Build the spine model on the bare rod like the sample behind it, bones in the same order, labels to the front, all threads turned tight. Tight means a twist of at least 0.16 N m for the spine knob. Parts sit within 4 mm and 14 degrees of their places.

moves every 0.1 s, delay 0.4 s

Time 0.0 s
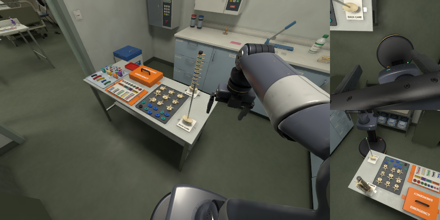C548 R559599331500600501596500471110e547526248 E517548

hold
B500502499
B501507498
R500500500 B502514496
B503521494
R499500500 B503528492
B504535491
B505540489
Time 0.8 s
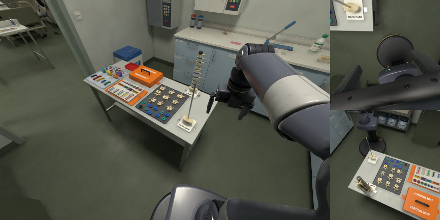C548 R559599332500600501596500471110e546526248 E517548

B506546487
B507551485
B508556484
B508561483
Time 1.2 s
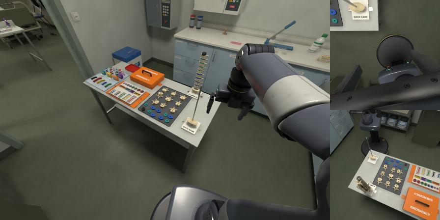C548 R555599337500600501595500470110e542527254 E517548

B509565482
B509567481
B510570480
B510570480
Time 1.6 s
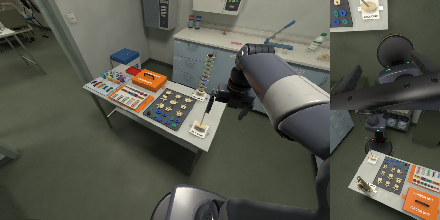C549 R551598333500600501595500468110e535525250 E517548

B510571479
B509572479
B509572479
B510571480
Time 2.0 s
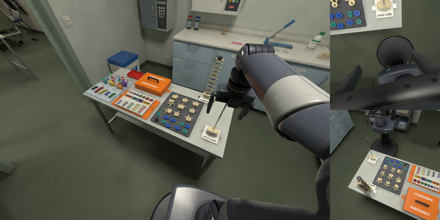C548 R555601336500600501595500470110e545528251 E517548

B510568481
B509566481
B508562482
B508559483
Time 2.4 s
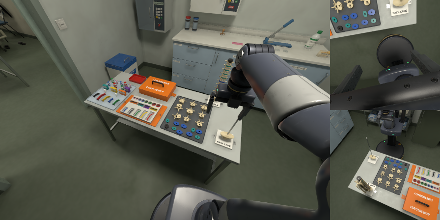C548 R556597333500600501596500471110e547524249 E517548

B507554485
B506549486
B506544488
B505538489
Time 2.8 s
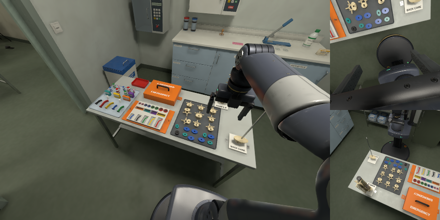C548 R559598332500600501596500470110e549525248 E517548

B504532491
B503525493
B502518495
B501511497
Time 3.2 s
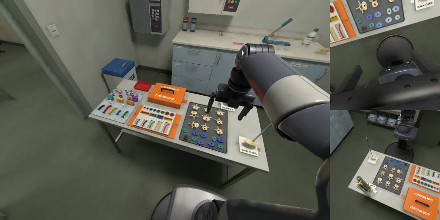C548 R558601334500600501596500471110e547528250 E517548

hold
hold
hold
R501505505500500500460
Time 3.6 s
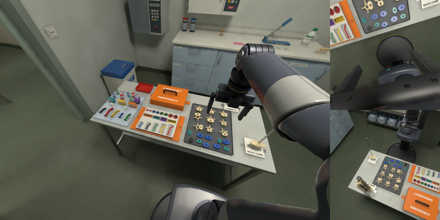C548 R556598331500600501595500470110e543525248 E517548

R501512512500499500460
R502523522500498500460
R503532530500497500460
R504539536500497500467
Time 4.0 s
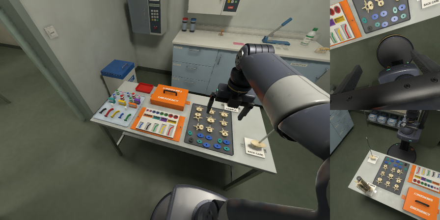C548 R556598331500600501595500470110e542525248 E517548

R504540537500497500500
R504540537501496500500
R504539538501496500500
R504540538501497500500
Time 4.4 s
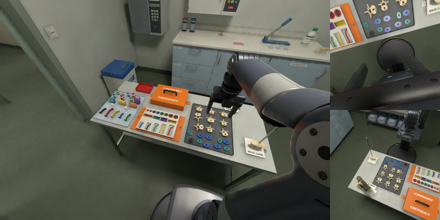C548 R557610342500600500596500473078e544526259 E517548

R504540538501497500500
R503539537500497500500
R503539537500497500500
R504540537501496500500
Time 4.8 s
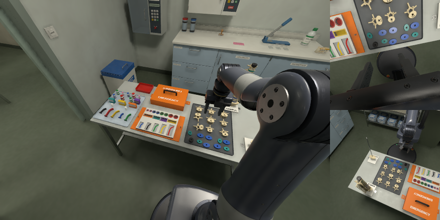C548 R559628358500600500598500478058e547532279 E517548

R504540537501496500500
R504539537501497500500
R504539538501497500500
R504539538501497500500
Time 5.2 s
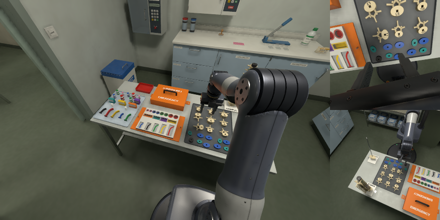C548 R561647376500600500599500484058e550546304 E517548

R504539537501497500500
R504537535501496500500
R503534532
R502525524500498500500
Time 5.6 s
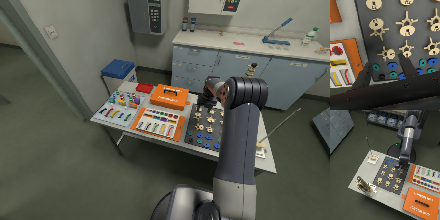C548 R562663391500600500599500488058e552558316 E517548

R502515515
R502506507501499500500
hold
hold
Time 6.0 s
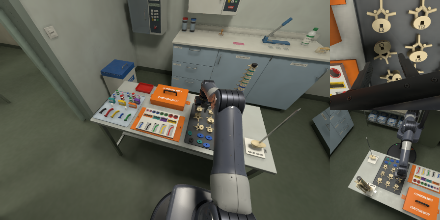C548 R563679405500600499600500492058e553580329 E517548

R500499499
hold
hold
hold
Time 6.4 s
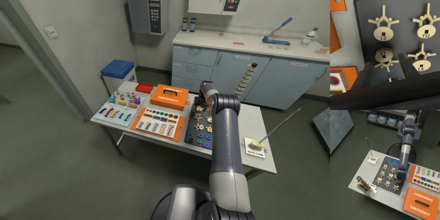C548 R564682408500600500600500494058e554587332 E517548

R500498498
hold
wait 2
R500507499500501500500
R499515498500503501500
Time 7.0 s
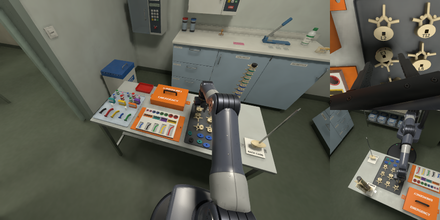C548 R563682408500600500600500494058e554587332 E517548

R498524498500503501500
R499528498500502500500
R499524499
R500515499
R500507499
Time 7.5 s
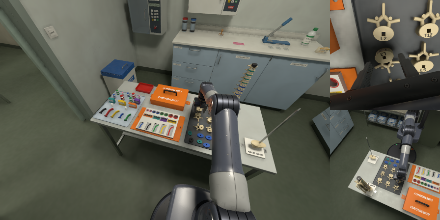C548 R563685408500600500600500492058e554588333 E517548

hold
hold
R500498499500501500481
hold
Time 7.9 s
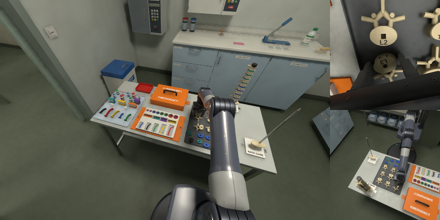C548 R563695408500600500600500490058e554595334 E517548

hold
hold
hold
R501494499
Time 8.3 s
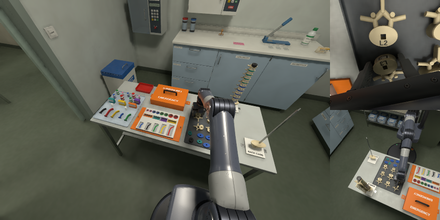C548 R563695408500600500599500489053e554595334 E517548

R501489499501500500490
R501483499
R500481497500498500500
R497484488499492500500
R494491479500483500500
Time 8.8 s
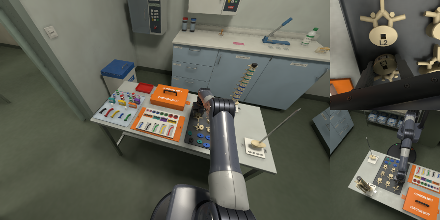C548 R563695408500600500599500489045e554594334 E517548

R495495484500469501500
R498498494500457501500
R500500499500452500500
R501500499500451500500
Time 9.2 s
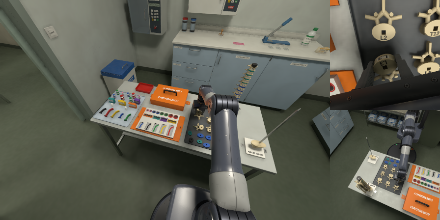C548 R562688406500600500600500494045e553588332 E517548

R500499499500451500500
R500499499500452500500
R500499499501451501500
R501499499501451501500
